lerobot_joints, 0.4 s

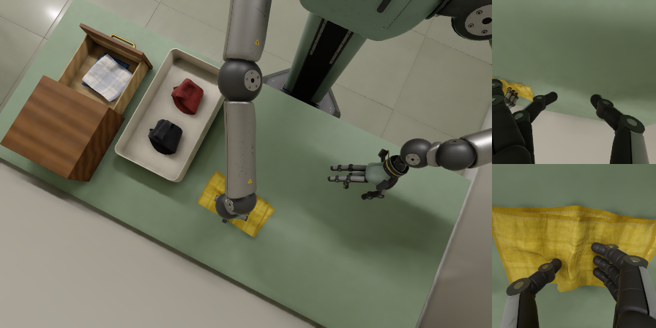R joints 77 -12 -133 24 -58 28 46, 653 -42 798, 1 0 -100, -7 100 0, 49, tips 0 -29 144, 23 35 146, 0 38 146, -23 38 146. L joints 11 79 -42 133 -38 -38 23, 426 298 890, 49 -14 -86, 4 99 -14, 52, tips 0 36 145, 23 -102 129, 0 -34 147, -23 -103 129. Torso joints 797. Base. Camera 622 -5 1783, -12 -6 -99, -46 89 0
{"right_j1.pos": 76.9, "right_j2.pos": -12.2, "right_j3.pos": -132.7, "right_j4.pos": 24.4, "right_j5.pos": -57.9, "right_j6.pos": 28.1, "right_j7.pos": 46.0, "right_grip.pos": 39, "right_thumb_x.pos": 0.0, "right_thumb_y.pos": -28.6, "right_thumb_z.pos": 143.9, "right_index_x.pos": 23.0, "right_index_y.pos": 35.0, "right_index_z.pos": 146.1, "right_middle_x.pos": 0.0, "right_middle_y.pos": 37.8, "right_middle_z.pos": 146.3, "right_ring_x.pos": -23.0, "right_ring_y.pos": 37.9, "right_ring_z.pos": 146.5, "left_j1.pos": 10.9, "left_j2.pos": 79.4, "left_j3.pos": -42.0, "left_j4.pos": 132.7, "left_j5.pos": -38.5, "left_j6.pos": -38.4, "left_j7.pos": 23.4, "left_grip.pos": 41, "left_thumb_x.pos": 0.0, "left_thumb_y.pos": 35.6, "left_thumb_z.pos": 145.0, "left_index_x.pos": 23.0, "left_index_y.pos": -102.3, "left_index_z.pos": 129.3, "left_middle_x.pos": 0.0, "left_middle_y.pos": -33.8, "left_middle_z.pos": 146.5, "left_ring_x.pos": -23.0, "left_ring_y.pos": -102.7, "left_ring_z.pos": 129.0, "t1.pos": 797.2, "forward.pos": 0.0, "left.pos": 0.0, "turn_left.pos": 0.0}

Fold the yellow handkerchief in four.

{"right_j1.pos": 77.4, "right_j2.pos": -11.9, "right_j3.pos": -132.0, "right_j4.pos": 25.5, "right_j5.pos": -58.5, "right_j6.pos": 27.2, "right_j7.pos": 46.0, "right_grip.pos": 37, "right_thumb_x.pos": 0.0, "right_thumb_y.pos": -28.4, "right_thumb_z.pos": 144.3, "right_index_x.pos": 23.0, "right_index_y.pos": 33.1, "right_index_z.pos": 146.2, "right_middle_x.pos": 0.0, "right_middle_y.pos": 35.5, "right_middle_z.pos": 146.4, "right_ring_x.pos": -23.0, "right_ring_y.pos": 35.2, "right_ring_z.pos": 146.5, "left_j1.pos": 10.8, "left_j2.pos": 79.4, "left_j3.pos": -42.0, "left_j4.pos": 132.7, "left_j5.pos": -38.4, "left_j6.pos": -38.4, "left_j7.pos": 23.4, "left_grip.pos": 42, "left_thumb_x.pos": 0.0, "left_thumb_y.pos": 35.8, "left_thumb_z.pos": 145.0, "left_index_x.pos": 23.0, "left_index_y.pos": -102.4, "left_index_z.pos": 129.2, "left_middle_x.pos": 0.0, "left_middle_y.pos": -34.0, "left_middle_z.pos": 146.5, "left_ring_x.pos": -23.0, "left_ring_y.pos": -102.6, "left_ring_z.pos": 129.1, "t1.pos": 797.1, "forward.pos": -0.2, "left.pos": 0.0, "turn_left.pos": 0.0}
